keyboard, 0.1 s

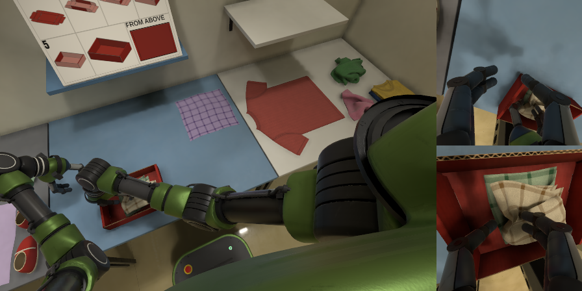R -369 805 229, 24 97 10, 89 -26 37, 40, tips 0 -29 145, 12 28 146, -12 28 146. L -532 734 272, 0 100 0, 69 0 73, 40, tips 0 29 146, 12 -27 147, -12 -28 147. Base. Camera 842, 0 86 50, 100 0 0

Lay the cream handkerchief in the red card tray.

R> a1 r2
